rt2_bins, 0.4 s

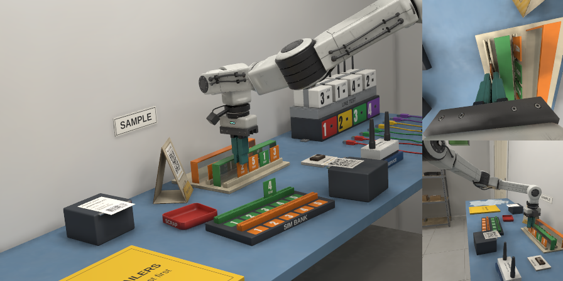R 831 204 70, 0 0 -100, 98 18 0, 7. Base. Camera -553 1436 607, 75 -61 -25, -65 -76 -8

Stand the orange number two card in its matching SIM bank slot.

0 128 128 121 128 128 128 232 128 128 128
